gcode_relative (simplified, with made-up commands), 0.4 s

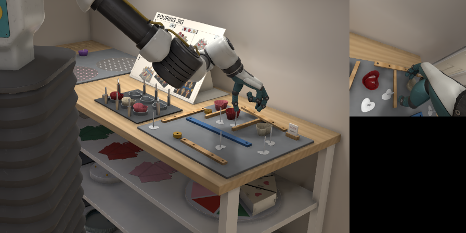R 355 -629 882, 0 0 -100, 30 -95 0, 57, tips 15 11 124, 24 83 125, 6 83 125, -10 40 66, -21 39 59. Base. Camera -1126 -577 1447, 92 11 -38, 13 -99 1

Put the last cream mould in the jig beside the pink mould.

G91 G1 X-26.5 Y-42.0 Z-15.2 A0.4 B0.4 C-10.6 S56.9
